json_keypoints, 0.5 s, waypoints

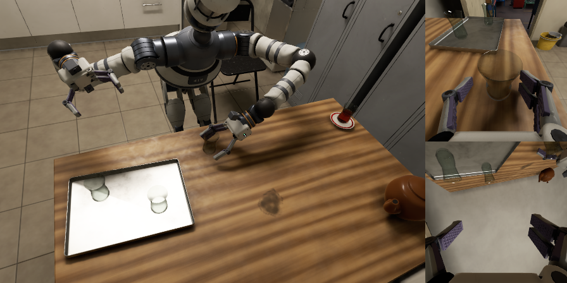R 380 -406 235, 92 35 -16, -30 92 27, 120. L 471 -92 33, 5 -85 -53, -100 -6 0, 90. Camera 974 -359 715, -58 31 -75, 37 92 10
{"right": {"points": [269.2, -447.7, 255.0, 400.8, -469.9, 216.5, 359.0, -341.7, 253.9]}, "left": {"points": [464.6, 9.8, 96.6, 415.9, -95.1, 33.0, 525.7, -88.2, 32.7]}}

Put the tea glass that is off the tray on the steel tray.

{"left": {"points": [464.4, 9.6, 96.4, 435.0, -94.0, 32.6, 506.6, -89.4, 32.4]}}
